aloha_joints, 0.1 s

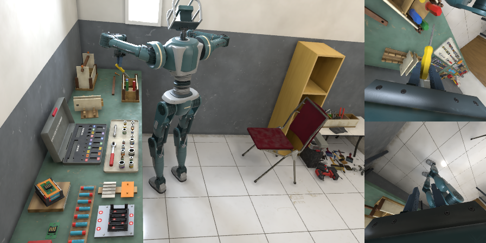R joints 89 79 -88 117 -75 94 94, 337 -326 274, -19 18 -96, -82 -57 6, 31. L joints 111 52 -118 106 107 -110 -39, 354 325 293, -46 35 -82, -89 -10 45, 22. Torso joints 495. Base. Camera -1430 1191 1143, 62 -55 -56, -60 -79 11
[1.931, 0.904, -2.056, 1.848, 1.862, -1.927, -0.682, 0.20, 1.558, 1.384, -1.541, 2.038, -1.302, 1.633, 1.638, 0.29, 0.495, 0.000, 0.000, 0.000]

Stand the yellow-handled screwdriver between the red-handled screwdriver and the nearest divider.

[1.972, 0.784, -2.124, 1.844, 1.951, -1.919, -0.463, 0.00, 1.558, 1.385, -1.541, 2.038, -1.301, 1.632, 1.637, 0.29, 0.494, 0.000, 0.000, 0.000]
